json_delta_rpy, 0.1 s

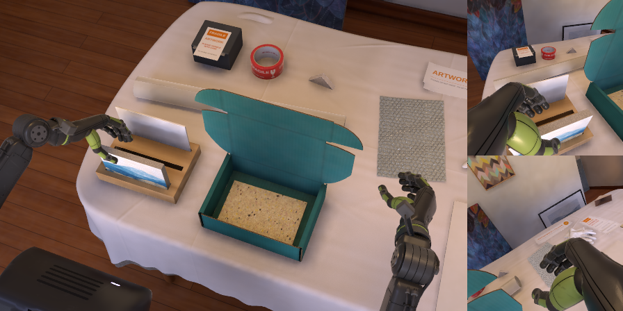R 601 -337 257, 57 67 -47, 76 -65 1, 34, tips 15 22 124, 21 71 125, 4 72 125, -12 73 122, -28 74 109. L 534 300 174, -3 -58 -82, -100 5 0, 50, tips 15 -14 125, 21 -79 125, 4 -80 125, -13 -80 121, -28 -82 109. Base. Camera -55 -309 1353, 47 24 -85, 36 -93 -7

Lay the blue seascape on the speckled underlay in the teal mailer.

{"left": {"position": {"x": 0.4, "y": -1.4, "z": -4.1}, "rotation": {"roll": 0.0, "pitch": 0.0, "yaw": -0.2}, "grip": 0.48, "thumb": {"thumb_x": 0.1, "thumb_y": -6.8, "thumb_z": 0.0}, "index": {"index_x": 0.0, "index_y": 5.6, "index_z": 0.0}, "middle": {"middle_x": 0.0, "middle_y": 5.9, "middle_z": 0.0}, "ring": {"ring_x": 0.0, "ring_y": 5.9, "ring_z": 0.0}, "little": {"little_x": -0.2, "little_y": 5.7, "little_z": 0.0}}}
